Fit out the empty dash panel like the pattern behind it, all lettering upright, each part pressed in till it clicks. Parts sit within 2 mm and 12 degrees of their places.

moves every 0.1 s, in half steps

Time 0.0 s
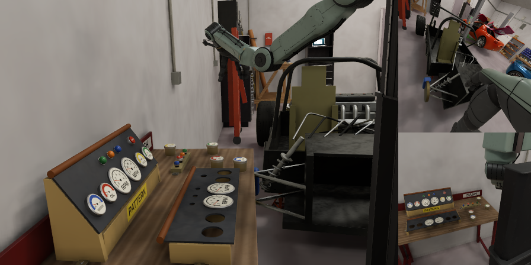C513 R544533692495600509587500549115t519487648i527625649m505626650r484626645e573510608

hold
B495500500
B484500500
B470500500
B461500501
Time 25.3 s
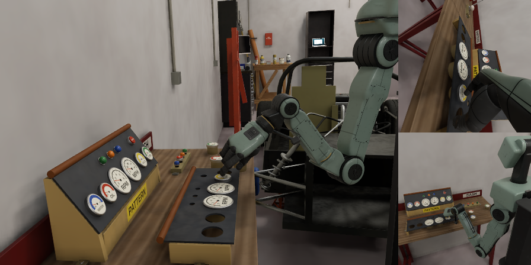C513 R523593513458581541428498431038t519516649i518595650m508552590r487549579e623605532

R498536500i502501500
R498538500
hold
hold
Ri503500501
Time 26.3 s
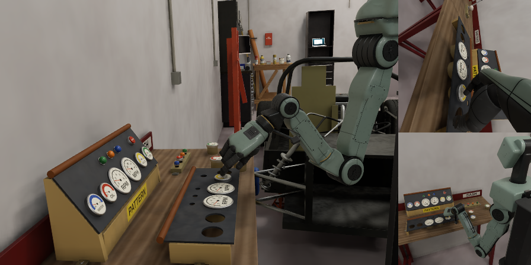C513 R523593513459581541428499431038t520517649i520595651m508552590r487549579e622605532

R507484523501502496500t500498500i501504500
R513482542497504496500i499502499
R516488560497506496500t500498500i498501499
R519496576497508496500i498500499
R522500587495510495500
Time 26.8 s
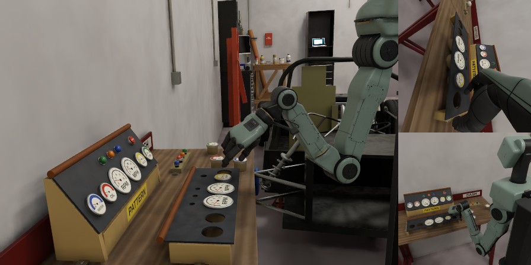C513 R526590526463583541425500434042t520514649i520598650m508552590r487549579e622605536

R525500593495510495500
R523500593495510495500
R523502593495510495500
R524504589497510496500
R523506581497508496500
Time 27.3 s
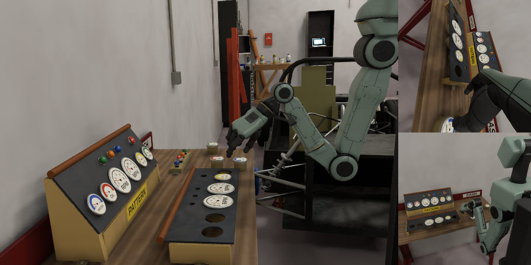C513 R533590552470587539420499441042t520514649i519598650m508552590r487549579e625606544

R517508566497506496500
R512514549497506496500
R506518527
R502516512
hold
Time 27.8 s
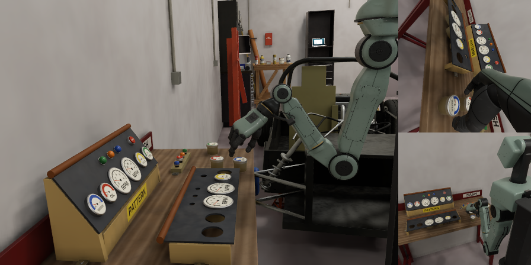C513 R536594563473588538417499444042t520514649i519598650m508552590r487549579e628606547

hold
hold
R500510500502502500500
R500518500
R500522500
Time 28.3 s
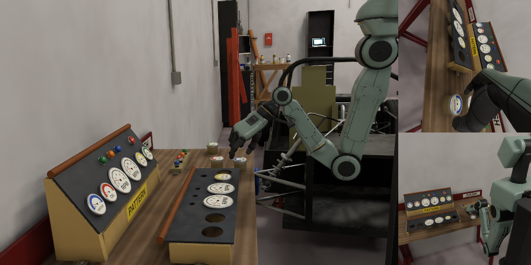C513 R536596563474588539417500445042t520514649i519598650m508552590r487549579e630607546

R500522500
R500522500
R500518500t500502500i500498500
R500512500t500505500i500495500
R500508500t500509500i500491500
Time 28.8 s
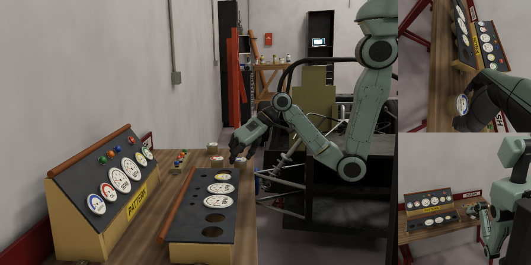C513 R536601563474588540417500444041t520515649i519597650m508552590r487549579e634608545

Rt500511500i500489500
Rt500502500i500498500
Rt500506499i501493499m500500497r500500498
Rt501513498i502487498m500499496r500500496
Rt501516497i502485497
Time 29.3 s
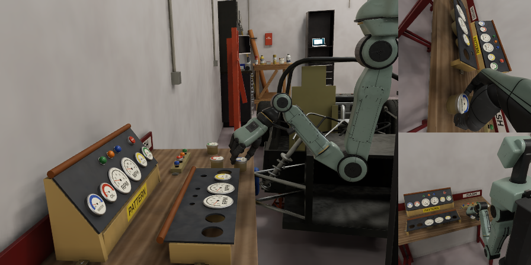C513 R536602563474588540417500444031t520521649i520591650m508552587r487549578e634608545

Rt501517497i502483497m500500496r500500496
R500494500t501517497m500500496r500500497
R500488500m500500496r500500497
R500480500m500500496r500501497
R500474500
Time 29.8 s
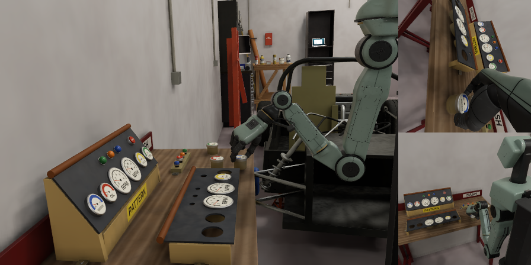C513 R536598564474588540417500444030t520522649i520590650m508552581r487549572e632607545

R500468498m500500496r500501497
R500468498
R500474500m500501497r500501497
R500480500
hold
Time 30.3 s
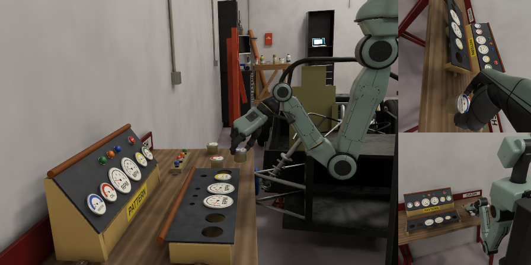C513 R536592563474588540417500444030t520522649i520590650m508553577r487551568e626606547

R500496500m500501499r500501499
hold
hold
R500490498
R498482492
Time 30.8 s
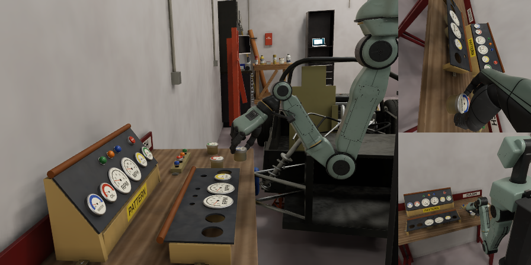C513 R536590563474588540417500444031t520522649i520590650m508554576r487551567e625606547

R495474476
R491470457
R482472430
R478480411500498500500
R476484401
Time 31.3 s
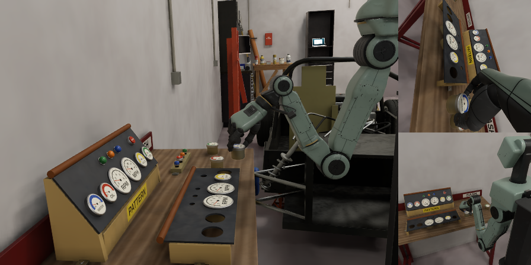C513 R533584549474588540417500444031t520522649i520590650m508554576r487551567e617604543

R475488397500498500500
R475492395
R475494397498498500500
R475494397498496500500
R475494397
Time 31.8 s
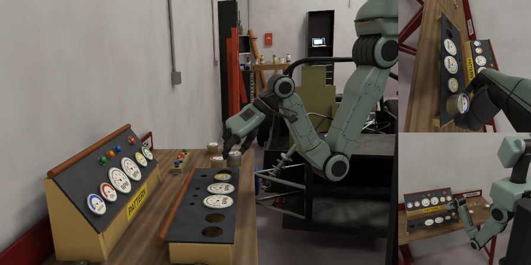C513 R525582517473588539418501443031t520522649i520590650m508554576r487551567e609600530

R475494397
R475494395
R475496395498496502500
R475496397
R475494397
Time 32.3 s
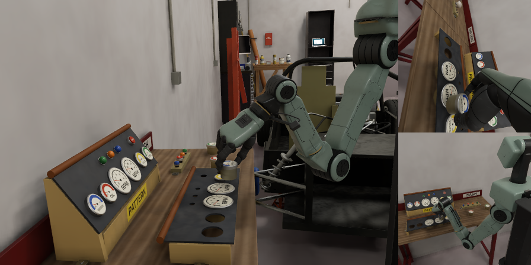C513 R518581488473588539419501442031t520522649i520590650m508554576r487551567e604595516

R473494397498498500500
R473496397
R475496397
R475496397498496500500
R473496397
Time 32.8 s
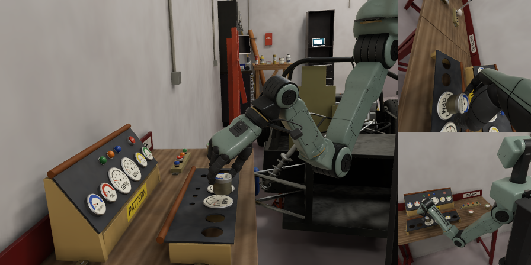C513 R511580459473588539420501440031t520522649i520590650m508554576r487551567e598586500

R473498397
R473498397498498502500
R475502399498496502500
R477508407
R479518425
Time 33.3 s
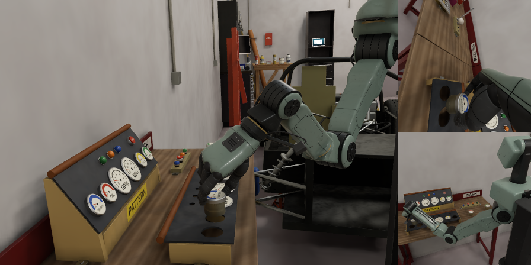C513 R505581434472588538420501439031t520522649i520590650m508554576r487551567e594573486

R483524446
R492526471
R496520491
R498512502
hold
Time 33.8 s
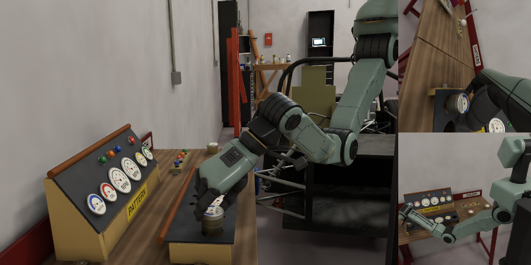C513 R502586426471588538421500439031t520522649i520590650m508554576r487551567e594570483

hold
hold
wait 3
R498498502
hold
hold
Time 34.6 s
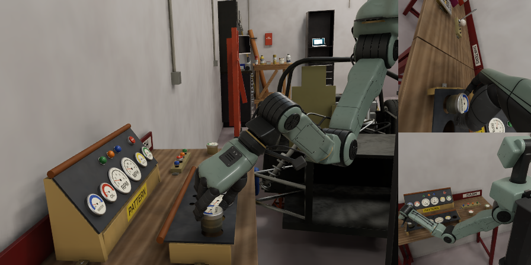C513 R502586427471588537421500439031t520522649i520590650m508554576r487551567e594571483

hold
R502502500500498500500
R502504498
R502506498
R500506500
R500506500
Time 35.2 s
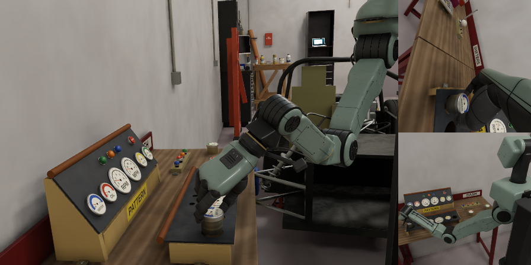C513 R502588426471588537421500438031t520522649i520590650m508554576r487551567e594571483

R500504500
R500504500
R500506502
R502506502
R502506500
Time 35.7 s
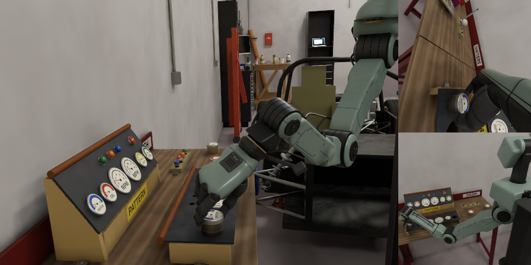C513 R502589426471588537421500438031t520522649i520590650m508554576r487551567e594572484

hold
hold
hold
R500506502
R500512502
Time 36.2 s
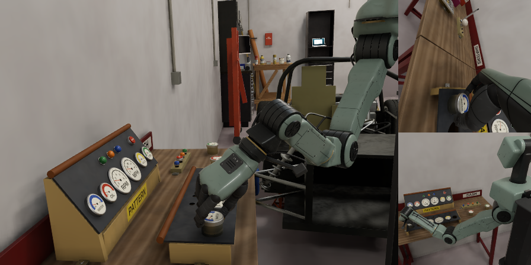C513 R502590426471588537421500438031t520522649i520590650m508554576r487551567e595572484

R500518500t502517497
R500518500
R500516500
R500512500t501513498i501487498
R500506500t500504500i500496500
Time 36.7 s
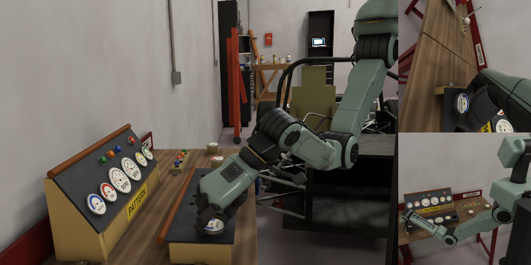C513 R502595426471588537421500438031t521522649i520590650m508554576r487551567e595574485

Rt499500500i500501500
Rt500499500
Rt500499500
Rt500499500i501500500
Rt500497500i500503500
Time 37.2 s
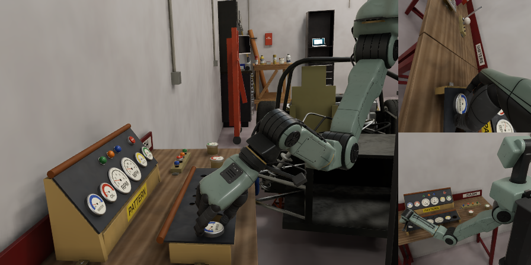C513 R502595426471588537421500438034t520520649i520592650m508554576r487551567e595574485

Rt500497500i500504500
Ri500503500m500500501r500500501
Rt500498500i500501500m500499506r500498506
Rm500498509
R500492500m500498509r500499506
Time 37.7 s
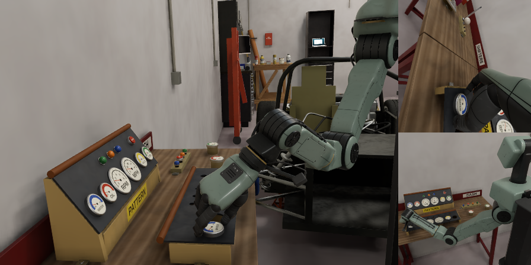C513 R502595426471588537421500438038t520517649i520595650m508552581r487550572e595574485

R500486502m500500507r500499506
R503482504m500501505r500499506
R507482505
R517484513
R529490521m500500501
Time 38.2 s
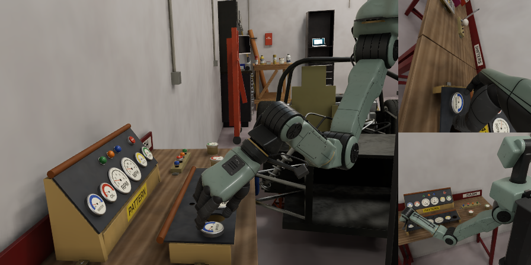C513 R504591428471588537421500438038t520517649i520595650m508553589r487549579e596574485

R531498524
R529502523
R517508515
R507512505
R502514500
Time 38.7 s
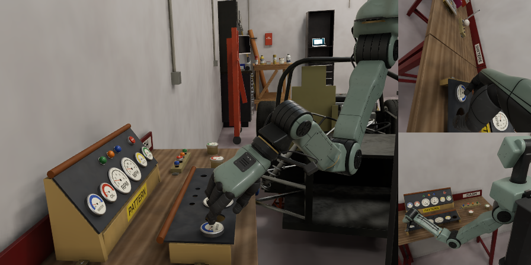C513 R510592432471588537421500438038t520517649i520595650m508553590r487549579e600580488

R500514500
R500518500
R500526502
R498534502i501501501
R498538502
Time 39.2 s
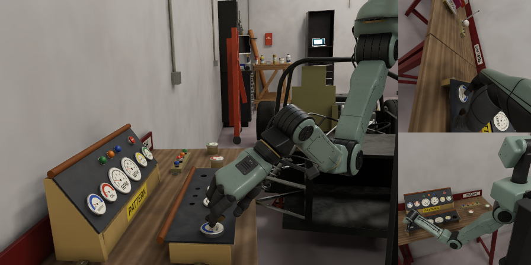C513 R510593432468588536421497438038t520517649i518594649m508553590r487549579e601581489

R498538502
Ri502502501
hold
Ri502503501
R496534503
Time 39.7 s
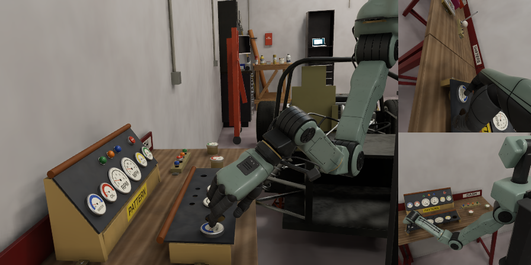C513 R510594432467588535421495438038t520517649i518594649m508553590r487549579e602582490

R496518503i503503501
R496498503
R497490505
R498486511t500498500i502504501
R500482529502502498500i500505501
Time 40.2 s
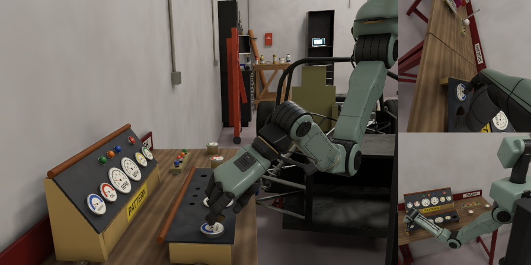C513 R510591434470588537421499438040t520516649i522598651m508553590r487549579e600581489

R502480551502504500500i499501500
R503486573502506500500i498499499
R501492587500506498500
R501496598500508498500
R503498604502508500500
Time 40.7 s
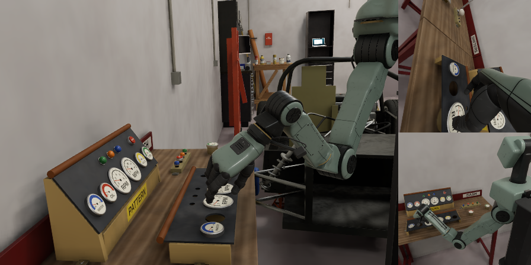C513 R511588456473588538418500443042t520515649i520598650m508553590r487549579e601586498

R503500606502508500500
R503500606502508500500
R501500604502508500500
R503500604502510500500
R503500604502510500500
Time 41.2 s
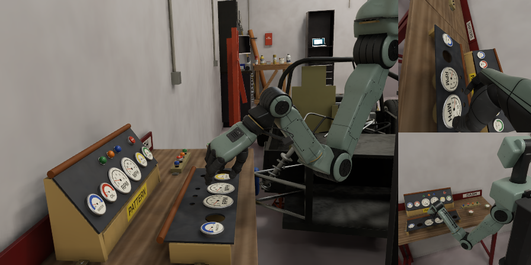C513 R512588485475588541414500449042t520515649i520598650m508553590r487549579e603594512

R503502604502508500500
R503502606502508500500
R503502604500508500500
R503502604500508500500
R503500604502508500500
